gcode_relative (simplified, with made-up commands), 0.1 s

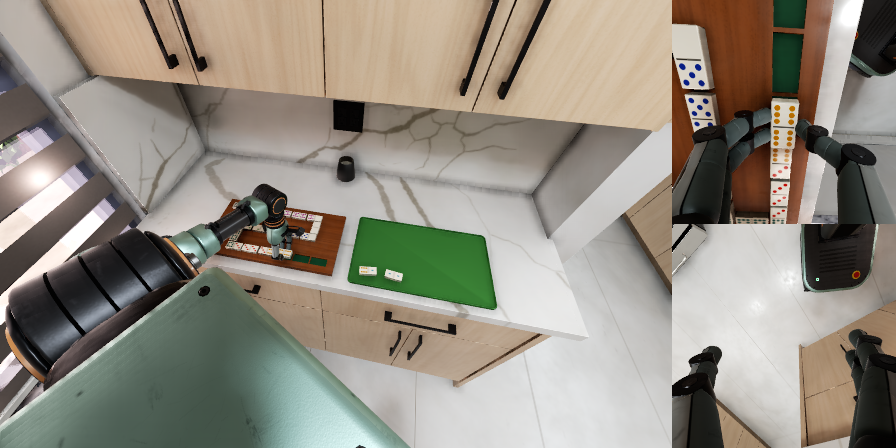R 228 -271 119, 0 -10 -99, 5 99 -10, 126, tips 0 -75 146, 12 74 147, -12 74 147. L 387 511 43, 0 0 -100, -88 -47 0, 23, tips 0 20 146, 12 -20 147, -12 -20 147. Base. Head 40 50. Camera 111 52 783, 49 42 -76, 64 -77 0

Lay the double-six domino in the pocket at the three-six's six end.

T2 G91 G1 X0.0 Y0.0 Z0.0 A0.0 B0.0 C0.0 S8.1
